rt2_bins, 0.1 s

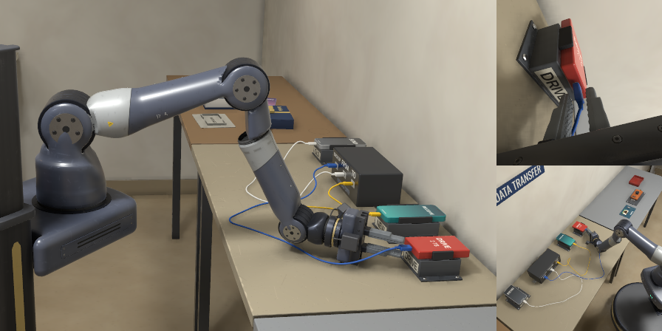R 402 -604 52, 21 -98 -6, 4 -5 100, 20. Base. Camera -1015 -1064 696, 82 48 -31, 52 -85 5

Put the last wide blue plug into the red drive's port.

0 128 132 129 128 128 128 209 128 128 128
